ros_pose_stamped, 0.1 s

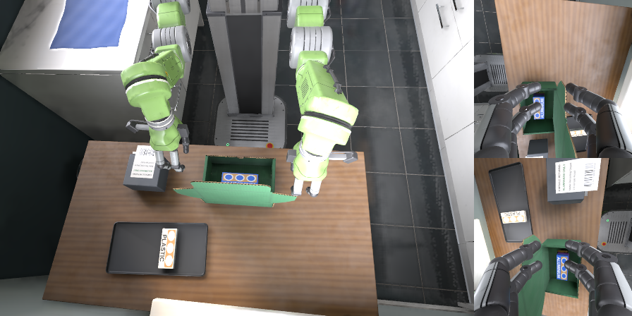R 529 -136 1068, 22 -3 -97, -98 0 -22, 37, tips 19 -26 147, 18 27 146, -18 27 147, -18 -26 147. L 572 192 1079, 10 -2 -99, 99 1 10, 38, tips 18 27 147, 18 -27 147, -18 -27 147, -18 27 147. Base. Camera 757 99 1717, -34 -10 -94, -8 99 -8
right_pose: {position: {x: 0.5285, y: -0.1358, z: 1.0676}, orientation: {x: -0.701, y: 0.704, z: -0.088, w: 0.069}}
right_gripper: {position: 0.0373}
right_thumb: {thumb_x: 0.0187, thumb_y: -0.0264, thumb_z: 0.1466}
right_index: {index_x: 0.0184, index_y: 0.0270, index_z: 0.1463}
right_middle: {middle_x: -0.0184, middle_y: 0.0265, middle_z: 0.1466}
right_ring: {ring_x: -0.0184, ring_y: -0.0265, ring_z: 0.1466}
left_pose: {position: {x: 0.5721, y: 0.1923, z: 1.0790}, orientation: {x: 0.704, y: 0.708, z: 0.030, w: 0.044}}
left_gripper: {position: 0.0381}
left_thumb: {thumb_x: 0.0184, thumb_y: 0.0272, thumb_z: 0.1467}
left_index: {index_x: 0.0184, index_y: -0.0269, index_z: 0.1465}
left_middle: {middle_x: -0.0184, middle_y: -0.0269, middle_z: 0.1465}
left_ring: {ring_x: -0.0184, ring_y: 0.0267, ring_z: 0.1465}
base: {forward: 0.0000, left: 0.0000, turn_left: 0.000}

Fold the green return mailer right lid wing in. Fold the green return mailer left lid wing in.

right_pose: {position: {x: 0.5760, y: -0.1434, z: 1.0792}, orientation: {x: -0.703, y: 0.708, z: -0.039, w: 0.046}}
right_gripper: {position: 0.0374}
right_thumb: {thumb_x: 0.0187, thumb_y: -0.0266, thumb_z: 0.1467}
right_index: {index_x: 0.0184, index_y: 0.0265, index_z: 0.1466}
right_middle: {middle_x: -0.0184, middle_y: 0.0268, middle_z: 0.1467}
right_ring: {ring_x: -0.0184, ring_y: -0.0268, ring_z: 0.1466}
left_pose: {position: {x: 0.6050, y: 0.1817, z: 1.0817}, orientation: {x: 0.709, y: 0.704, z: -0.018, w: 0.026}}
left_gripper: {position: 0.0383}
left_thumb: {thumb_x: 0.0184, thumb_y: 0.0269, thumb_z: 0.1461}
left_index: {index_x: 0.0184, index_y: -0.0272, index_z: 0.1466}
left_middle: {middle_x: -0.0184, middle_y: -0.0272, middle_z: 0.1466}
left_ring: {ring_x: -0.0184, ring_y: 0.0270, ring_z: 0.1466}
base: {forward: 0.0000, left: 0.0001, turn_left: 0.000}
